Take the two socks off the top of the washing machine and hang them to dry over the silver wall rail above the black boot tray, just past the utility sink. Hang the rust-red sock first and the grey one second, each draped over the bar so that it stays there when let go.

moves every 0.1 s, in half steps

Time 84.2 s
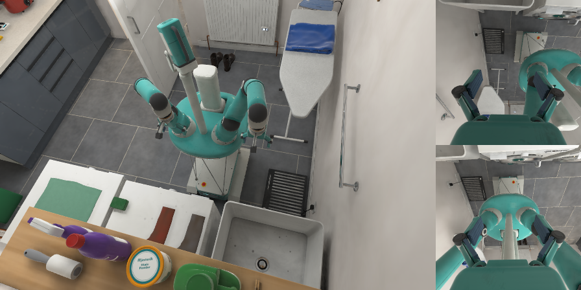C561 R420746403500600500403500526096e384722455 L515746381500600500403500525096e513725443

R500498500 L500498500
R487498504 L488506496498500500500
R466498510 L469520490496500501495
R443498517 L448536485494500501500
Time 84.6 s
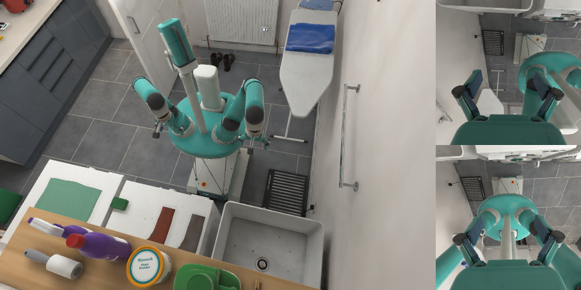C561 R415747404500600500403500526096e382722456 L510750379500600498403500525096e513725444

R424496522 L430550481492500503493
R412496525 L423558475492500503500
R408498526 L419560473492500503496
R405498528 L415562472489500505500
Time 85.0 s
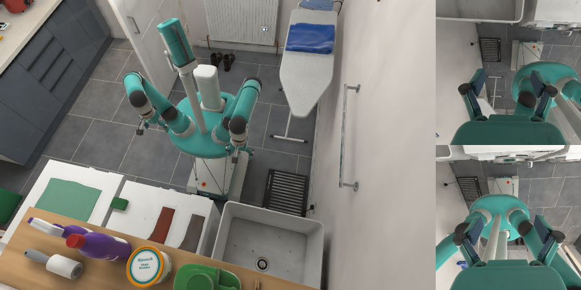C561 R396747409501600500403501526096e371722466 L493763374499600492403501525086e514725445

R404498527 L415562472489500505497
R410496526 L417560473489500505500
R418496523 L417562473489500505497
R435498518 L417562473489502505500
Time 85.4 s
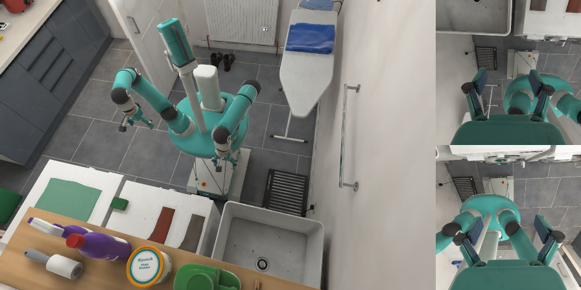C561 R377746414501600500403501526096e364723475 L475777368496599484403501525080e512725440

R454498512 L415562472489502505496
R475498509 L415562470489500505500
R490498503 L417562471489500505497
L417562473489500505500
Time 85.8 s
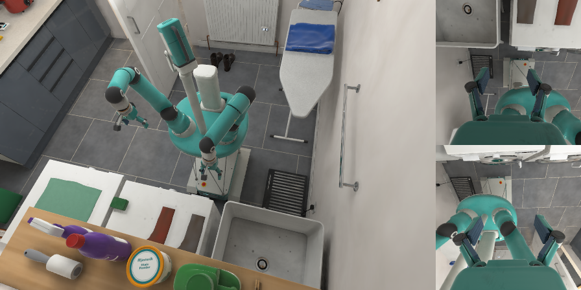C561 R372747416500600500403500526096e363724477 L456791361494597477403500526074e506724431

L417562473489500505497
L415562472489500505500
L415562470489500505497
L417562471490500503500
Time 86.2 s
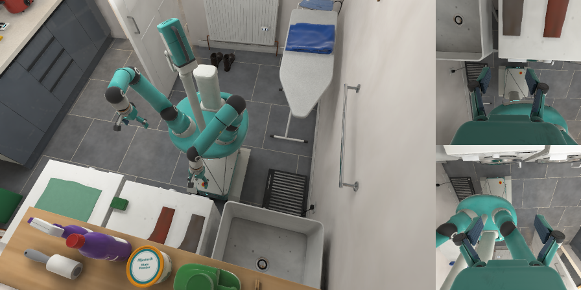C561 R372746416500600500403500526096e363724477 L438806355492595470403500525068e494725420

L417564473490502503500
L417564473489502505500
L419564471489500505496
L419566471489500505500
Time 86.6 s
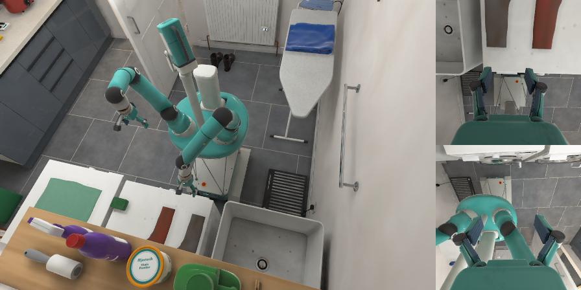C561 R372746416500600500403500526096e363724477 L422818350491593464403500526065e479730408

L419568473490500503500
L419568473490500503500
L421568473492500503500
L423568474492500503500
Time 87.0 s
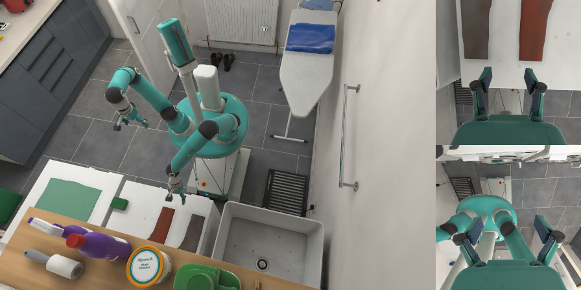C561 R372746416500600500403500526096e363724477 L403836343489590458403501526064e461740399

L423570474491502505497
L425568474491502505500
L433564475492500503500
L444554480
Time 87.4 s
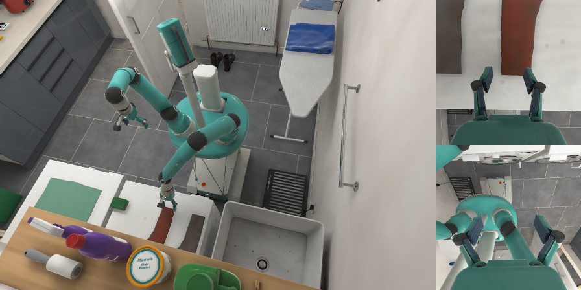C561 R372747415500600500403500526096e363724477 L389850338488588454403500526061e446754393

L459538486496500501500
L477520491
L493506495
hold
